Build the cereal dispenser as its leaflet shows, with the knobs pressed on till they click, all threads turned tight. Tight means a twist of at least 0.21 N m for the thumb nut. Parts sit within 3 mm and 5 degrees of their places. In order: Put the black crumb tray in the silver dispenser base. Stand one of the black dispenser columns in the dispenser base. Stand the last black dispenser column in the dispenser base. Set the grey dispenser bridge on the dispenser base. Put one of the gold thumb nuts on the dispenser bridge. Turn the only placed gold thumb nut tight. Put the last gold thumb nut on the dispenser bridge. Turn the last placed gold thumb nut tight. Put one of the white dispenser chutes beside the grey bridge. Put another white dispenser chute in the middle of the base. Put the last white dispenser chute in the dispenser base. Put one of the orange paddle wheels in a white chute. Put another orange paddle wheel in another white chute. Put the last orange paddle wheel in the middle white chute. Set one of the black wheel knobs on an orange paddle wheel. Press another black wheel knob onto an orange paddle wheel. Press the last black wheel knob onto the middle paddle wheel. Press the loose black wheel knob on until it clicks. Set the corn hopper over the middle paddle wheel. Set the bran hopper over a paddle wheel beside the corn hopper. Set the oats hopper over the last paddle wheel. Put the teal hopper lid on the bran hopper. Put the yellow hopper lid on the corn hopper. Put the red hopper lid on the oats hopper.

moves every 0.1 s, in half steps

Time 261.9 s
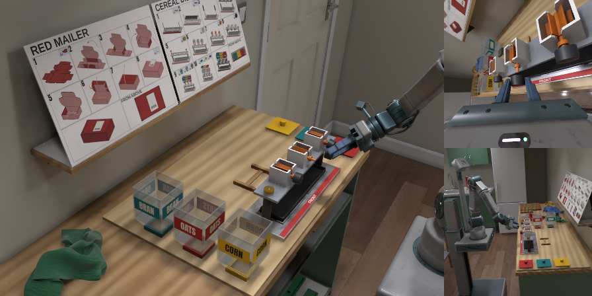C533 R587699547418555487539571559031e654596504

R466540475e498508530
R468526488e499508526
R473512503e498506520
R478502510e497506513
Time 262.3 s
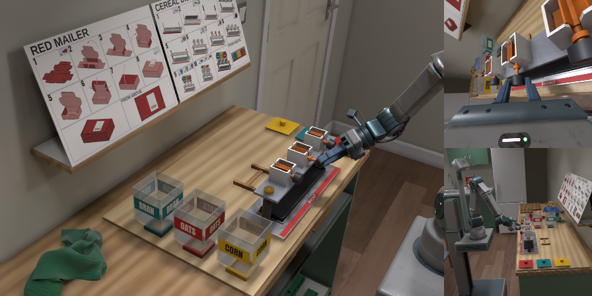C533 R581704545418556487539571559031e654598510

R482500511e496504510
R491500508500502500500e499502504
Re500500503
hold
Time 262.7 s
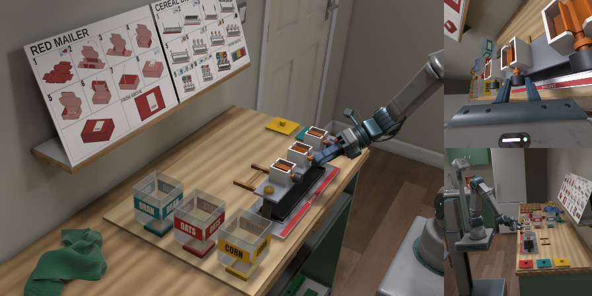C533 R579704547418556488539571559031e653598511

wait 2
R496498502
R490498505
R488500508
R488500508
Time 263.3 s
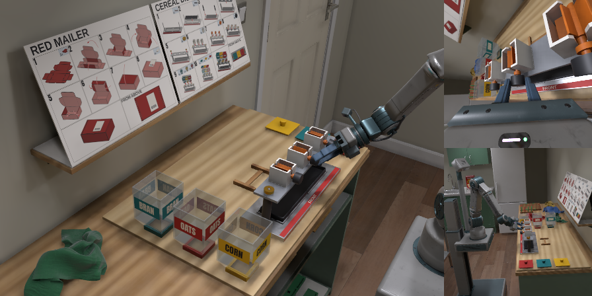C533 R578704547418556488539571559031e653599512

hold
hold
hold
R505500497
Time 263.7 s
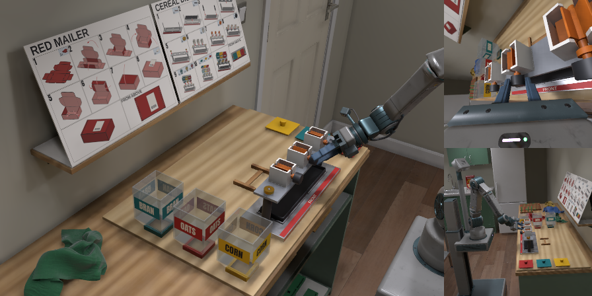C533 R577703548418556487539571558031e653599513

R511500494
R511500494
hold
hold
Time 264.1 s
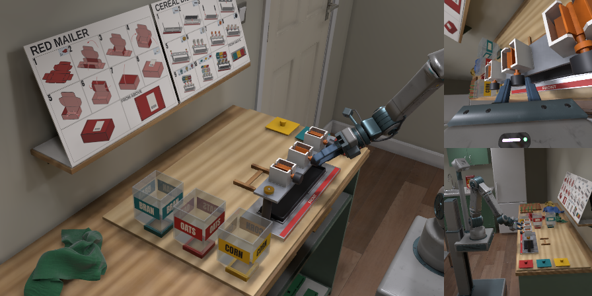C533 R578703547418556488539571559031e653598512

R497500500
R495500503
hold
hold
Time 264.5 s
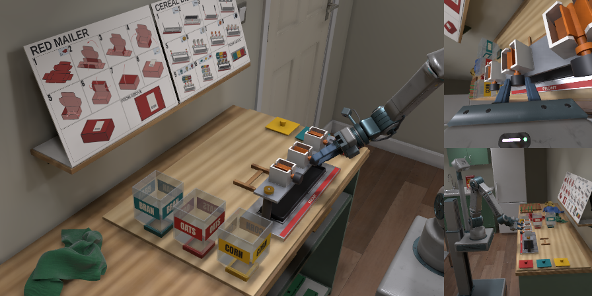C533 R578704548418556488539571559031e653599512

hold
R500500500500500500517
hold
hold
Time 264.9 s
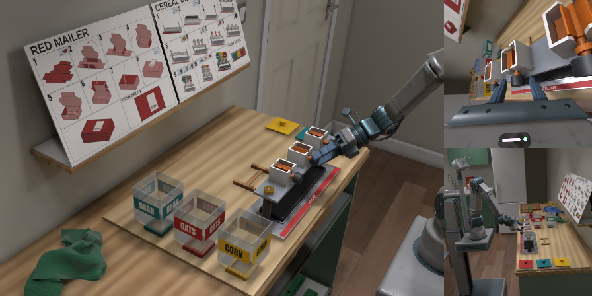C533 R578704548418556488539571559048e653599512

hold
R503498500
R519488503
R537474506
R549464511499500502500
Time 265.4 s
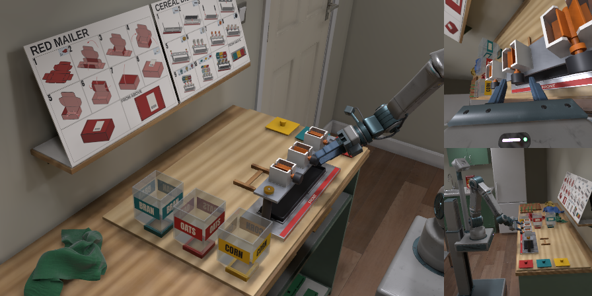C533 R581701548418556488539571559048e654597509

R551458515495502503500
R550448534482506514500
R550438552470510525500
R555450567462512531500
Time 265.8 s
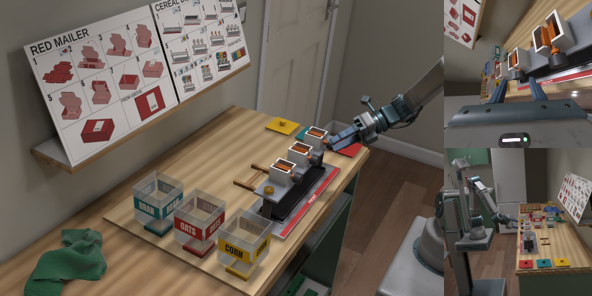C533 R591691554413547486535580549048e657597507

R556470573461510532500
R553506567460508534500
R545536561458506533500
R537564549457504531500e564594628
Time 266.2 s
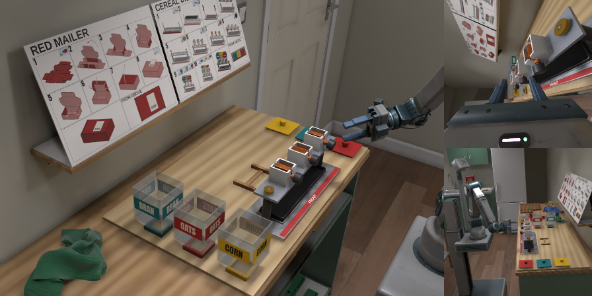C533 R602690567404522482517596523048e667607526

R530572539461502530500
R512560526469502523500
R492538515482502514500
R487516502492500506500
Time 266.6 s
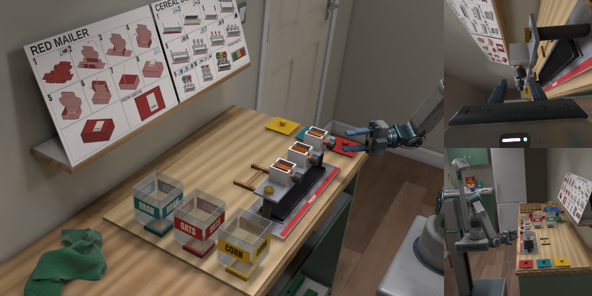C533 R605702573402501480501600501048e675624545

R493506499
hold
hold
hold
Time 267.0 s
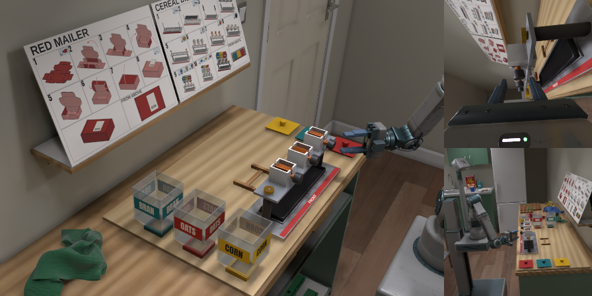C533 R604703573402500480500600500048e675625546

R484500497
R467502492
R460502489
R465502491
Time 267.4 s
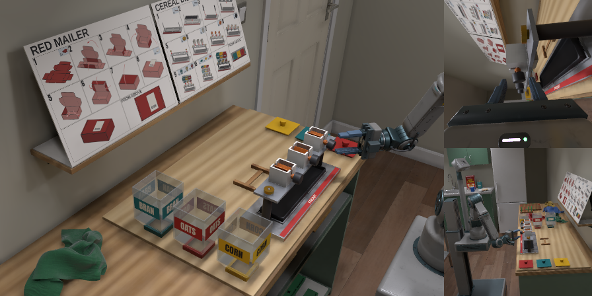C533 R599703572402500480500600500048e673625547

R471502493
R476502495
R486500495
hold
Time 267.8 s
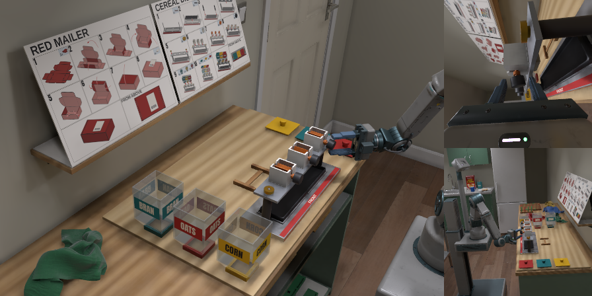C533 R594703571402500480500600500048e671625547

hold
R502500501500500500460
R500500500500500500460
R500500500500500500460
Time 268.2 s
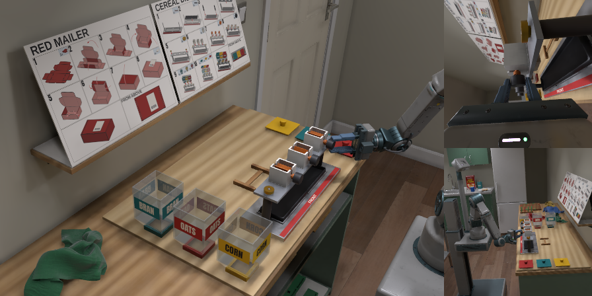C533 R594703571402500480500600500031e671625547

R500500500500500500490
R499500502500500500490
R499502502500500500490
hold
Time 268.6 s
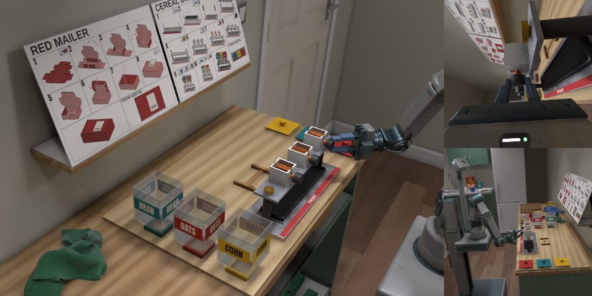C533 R594703571402500480500600500030e671625547

hold
R500500500
hold
hold
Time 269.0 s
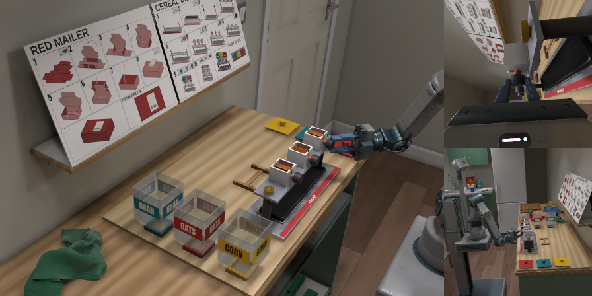C533 R594703571402500480500600500030e671625547

R495502503
R489502506
R489500506
R493502505500502497500
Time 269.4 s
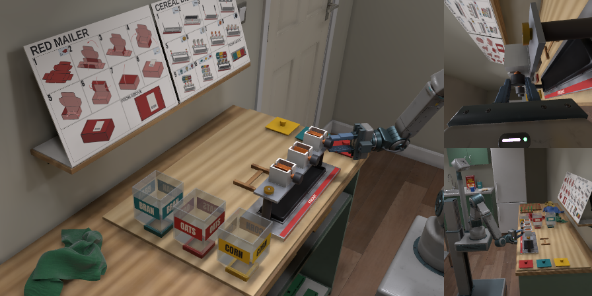C533 R593703571402499479499600500031e670626548

hold
hold
R500504500
R504504498
R507502495
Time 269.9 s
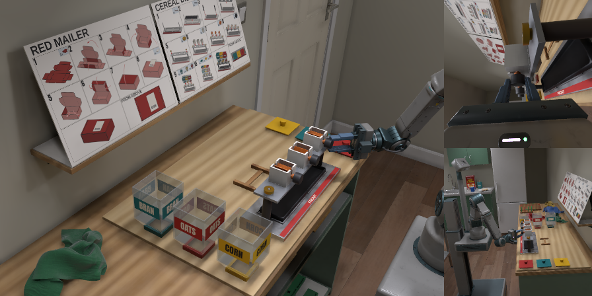C533 R593703571402500480499600500031e671625547

R508502494
R507502495
hold
hold
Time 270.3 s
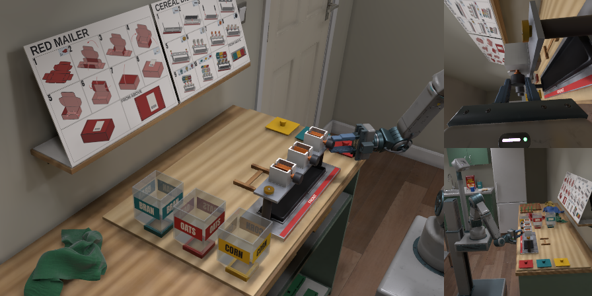C533 R594703571402500480500600500030e671625547

hold
R499502502
R495502503
hold
hold
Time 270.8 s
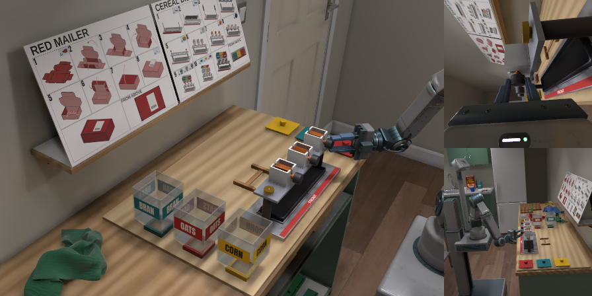C533 R594703571402500480500600500030e671625547

hold
R500502500498500499517
hold
hold
hold
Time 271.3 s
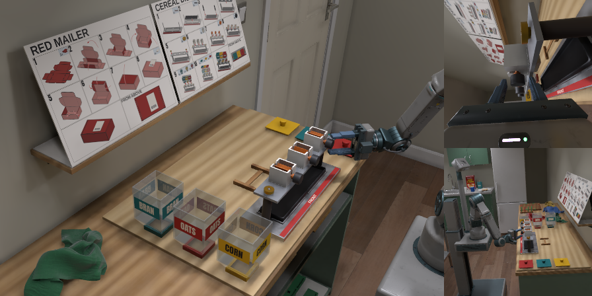C533 R594703571402500480500600500047e671625547

R503500500
R524500505
R546498511501500498500
R558488513502500494500
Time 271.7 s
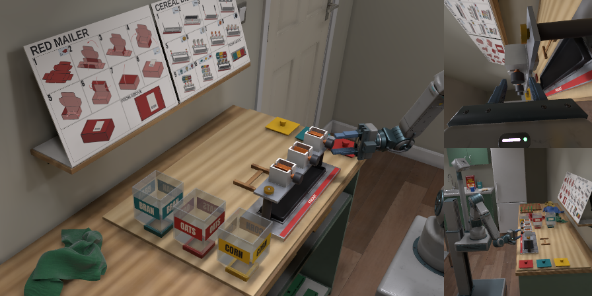C533 R598703572402501481501600500047e672625546

R550474509503500484500
R531444504506500468500
R510420495508500454540
R484424478508500446540
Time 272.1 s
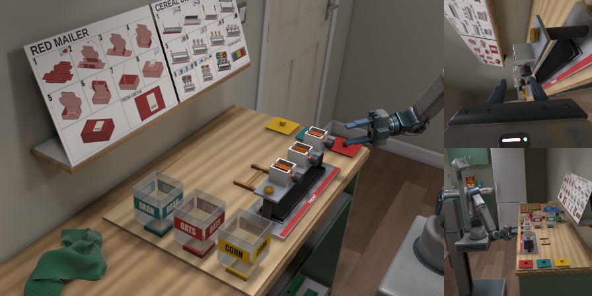C533 R605693573404520481520598504065e669611532

R468446461503502442540
R451476441499506441523
R438494425498510442500
R429506414496510446500
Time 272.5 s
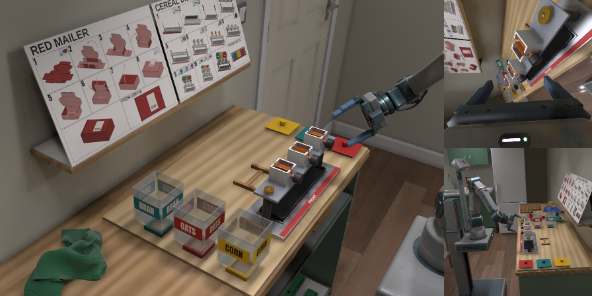C533 R596687563419557484557582502110e656596506

R428508413494512452500
R428508413492514461500
R428506413492516467500
R426504411494516471500
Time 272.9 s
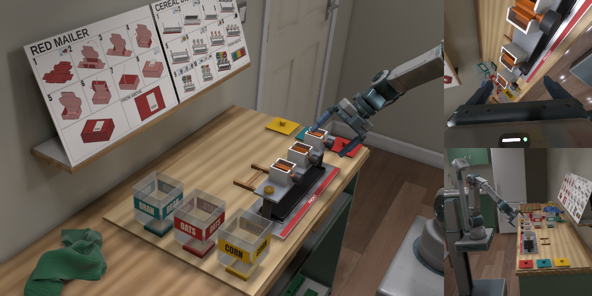C533 R582688545438577488578562493110e650592488

R426504411494516473500
R426504411493516475500
R428504413494518473500
R426502411494518473500
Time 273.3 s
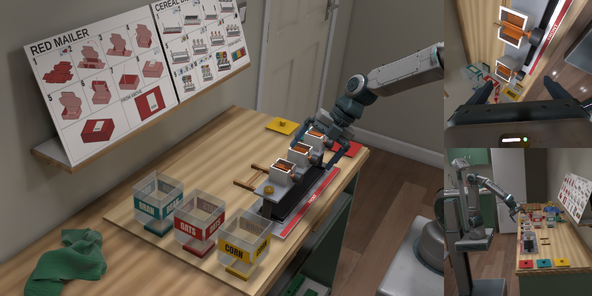C533 R567689528452587490587546481110e648592481

R426502411495518475500
R428502413495520475500
R426502414497520476500
R428502413498520475500
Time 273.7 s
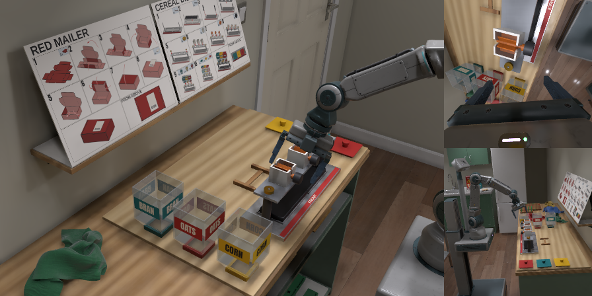C533 R552689510467594493591529469110e643592485

R428502413498520475500
R428502413500522476500e418526548
R426500414500522476500
R426500414503520476500
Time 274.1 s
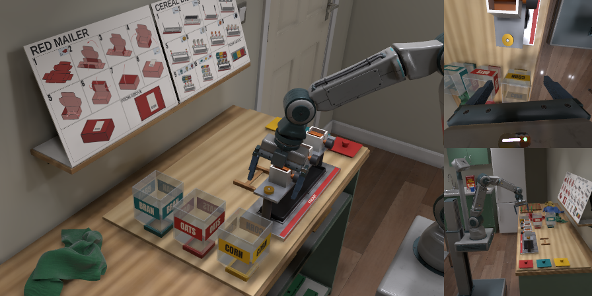C533 R537689492484599496589513457110e627597494

R428502416503520476500
R437510423503518479500
R451518438503516484500
R469532462502510491500
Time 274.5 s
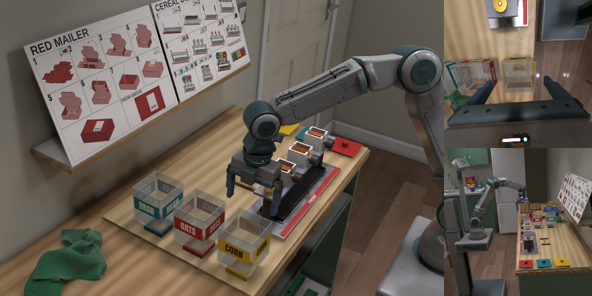C533 R524691477499600500584501446110e607606494

R485542481501504496500
R495532496
hold
R500500500499500502500
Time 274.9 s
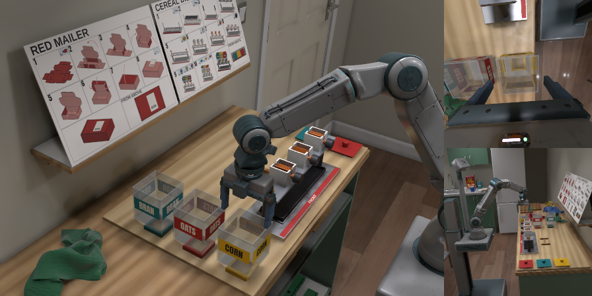C533 R522697475501600500583499445110e602609494

hold
hold
R503524503
R506548502e488512511
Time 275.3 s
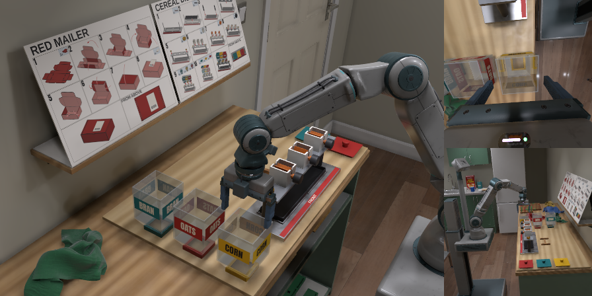C533 R522698475500600500583500445110e602609494

R503566503e481518513
R500564500e478518510
R500554500
R500540500
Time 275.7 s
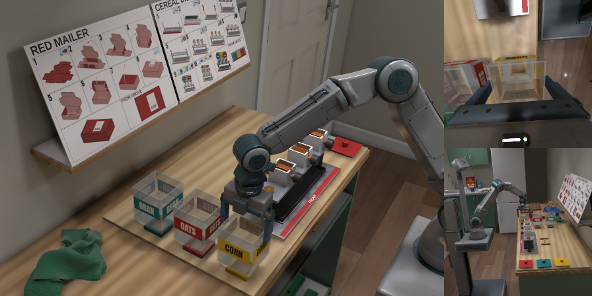C533 R522711475501600500583499445110e598613496

R500520500
hold
hold
R500500500500500500484
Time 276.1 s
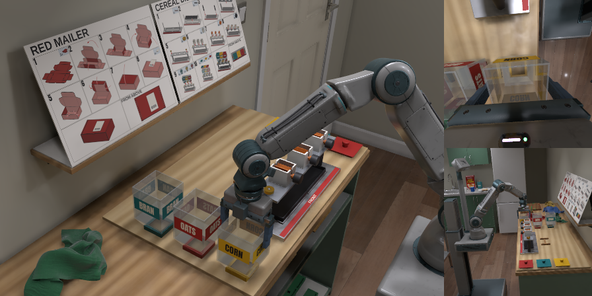C533 R522714475501600500583499445110e597613496

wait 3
R500500500500500500494
hold
hold
R502476504
R505450510
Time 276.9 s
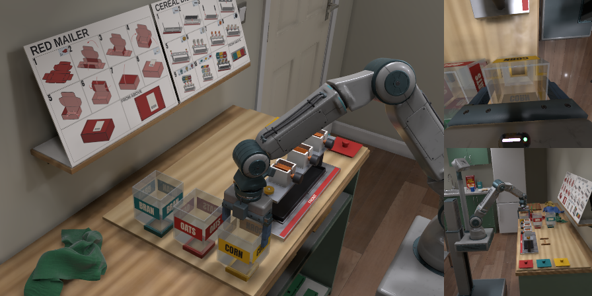C533 R522713475501600500583499445100e597613496

R514422523
R521408537
R527400551
R530396553e561466506
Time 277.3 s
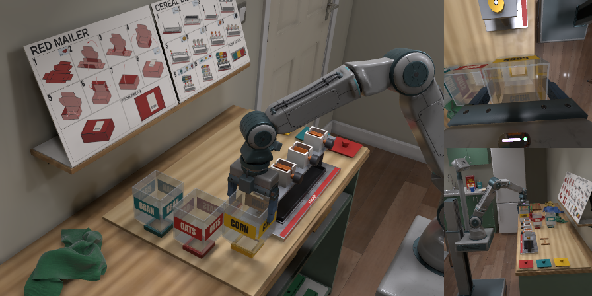C533 R526695482500600500583500445100e607606496

R532396555e560470505
R532394555e557472499
R532396555e552476495
R533400556
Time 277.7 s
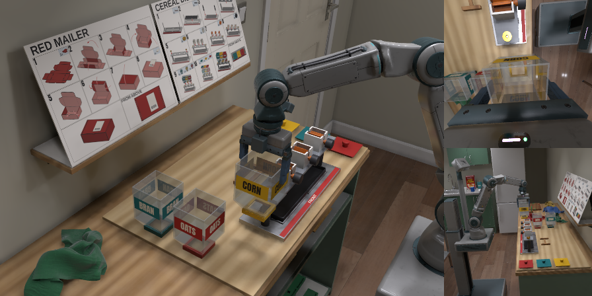C533 R532674493500600500583500445100e619600496

R535412563
R537424570
R542440577
R547454583
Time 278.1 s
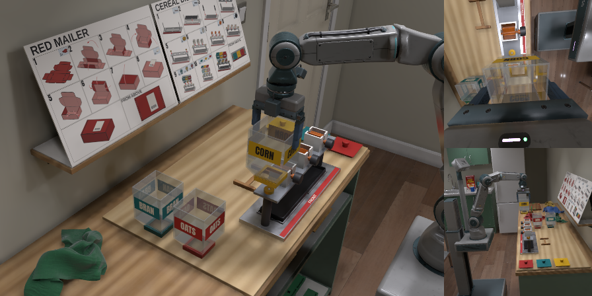C533 R540659506500600499583499445100e627597495

R553470591
R555482598
R558494604
R559500605
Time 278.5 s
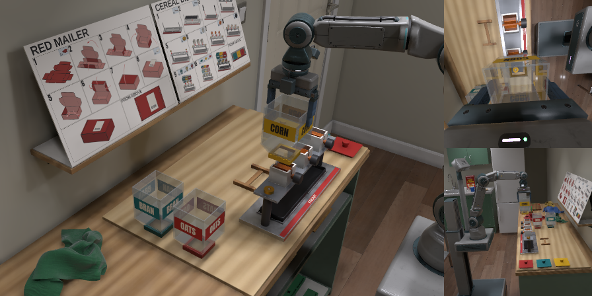C533 R551655525500600499583499445100e633596495

R559506605
R559510605
R558518604
R558524604e515506532
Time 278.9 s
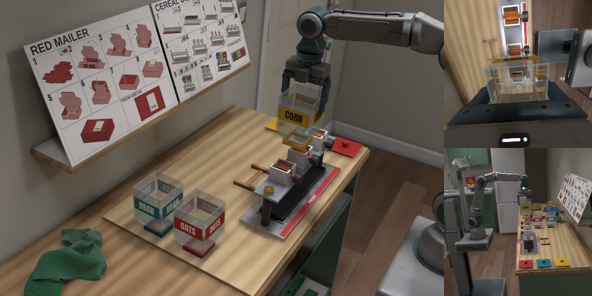C533 R563657546500600499583499445100e637596499

R558528601502500501500e514508536
R556528597
R537524567
R516518533
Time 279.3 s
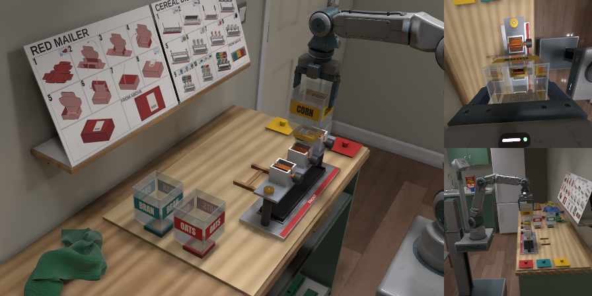C533 R574662565500600500583500445100e639598506

R503510508
hold
R500498500
hold
hold
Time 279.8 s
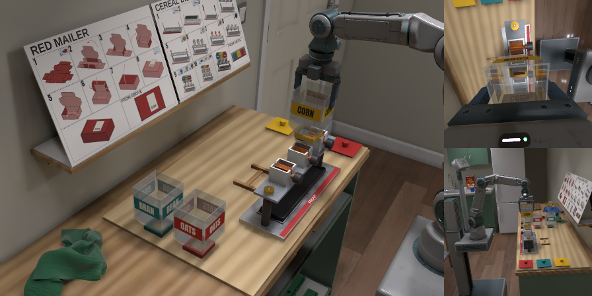C533 R574664566500600500583500445100e639598506

hold
R483502474
R470504450
R465510443
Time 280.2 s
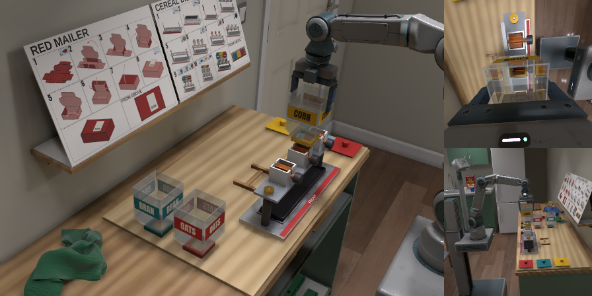C533 R570664560500600500583500445100e638597505

R475516459
R486524480
R494526492
R500518497
